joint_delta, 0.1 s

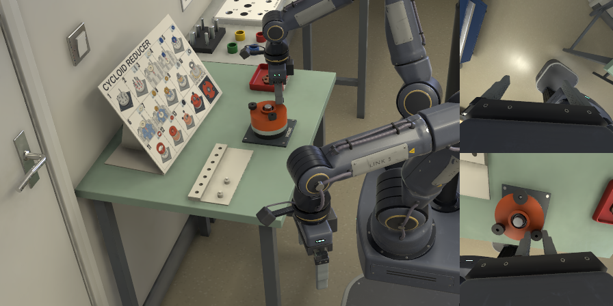R joints 1 20 7 99 -25 65 2, 449 -231 99, 0 0 -100, 25 -97 0, 23. L joints 7 -21 -27 104 -26 84 -4, 203 461 200, 0 0 -100, 47 -88 0, 110. Torso joints 405. Base. Camera -10 1367 1186, 29 -74 -61, -95 -30 -9

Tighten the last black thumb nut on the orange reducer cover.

R464498454502517494752488 B500500500
